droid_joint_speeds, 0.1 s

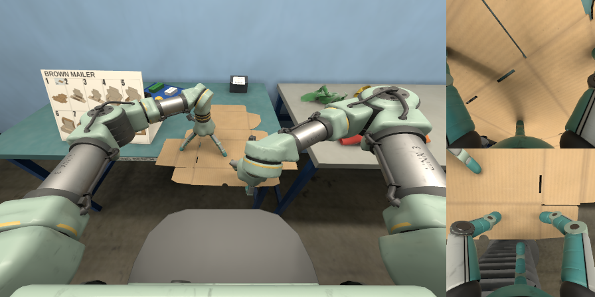R joints 95 25 -103 140 -153 111 22, 393 -88 36, 41 -2 -91, -48 -85 -20, 73, tips 0 -45 147, 38 22 147, -39 22 147. L joints 85 16 -90 71 -127 105 12, 582 78 -6, 0 0 -100, 99 -17 0, 142, tips 0 109 127, 96 -56 127, -96 -57 128. Torso joints 255. Base. Head 0 47. Camera 101 -1 491, 68 0 -73, 0 -100 0

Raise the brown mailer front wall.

[0.14, -0.17, -0.42, -0.05, -0.30, -0.11, 0.27, 0.48, 0.000, 0.000, 0.000, 0.000, 0.000, 0.000, 0.000, 0.000, 0.000, 0.00, 0.00, 0.00, 0.00, 0.00, 0.00, 0.00, 0.00, 0.000, 0.000, 0.000, -0.007, 0.010, -0.002, 0.000, 0.000, 0.000, 0.002, 0.000, 0.000, 0.00, 0.00, 0.00]
